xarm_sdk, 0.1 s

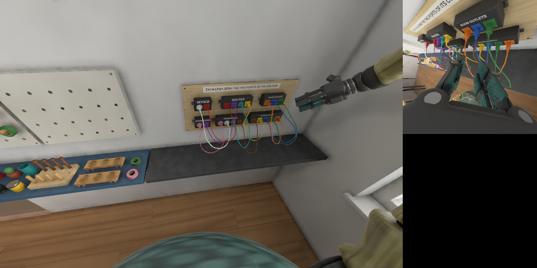R 654 -563 1096, 43 62 -65, -7 -70 -71, 30. Base. Camera 134 -7 1402, 76 -10 -65, -13 -99 0
arm.set_servo_cartesian([653.9, -563.3, 1095.6, -132.7, -15.1, -21.3])
arm.set_gripper_position(229)
base.move(0.0, 0.0, 0.0)

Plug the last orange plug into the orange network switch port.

arm.set_servo_cartesian([653.5, -537.3, 1118.3, -140.6, -18.0, -21.0])
arm.set_gripper_position(342)
